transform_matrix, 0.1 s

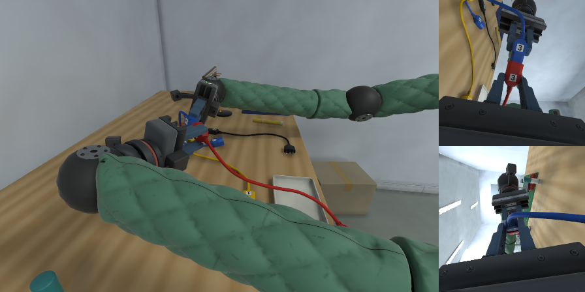R 1038 193 169, -13 99 -6, 34 -2 -94, 23. L 1000 253 156, -31 -95 -9, -30 0 96, 27. Camera 837 643 351, 26 -85 -46, -96 -29 -1
right matrix: 0.932 0.339 -0.129 1.038 0.142 -0.016 0.990 0.193 0.333 -0.941 -0.063 0.169; gripper: 0.023
left matrix: 0.904 -0.295 -0.309 1.000 -0.323 0.002 -0.946 0.253 0.280 0.955 -0.094 0.156; gripper: 0.027

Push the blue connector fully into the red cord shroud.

right matrix: 0.931 0.341 -0.129 1.035 0.143 -0.015 0.990 0.195 0.335 -0.940 -0.063 0.169; gripper: 0.000
left matrix: 0.905 -0.294 -0.309 1.001 -0.322 0.002 -0.947 0.253 0.279 0.956 -0.093 0.156; gripper: 0.000
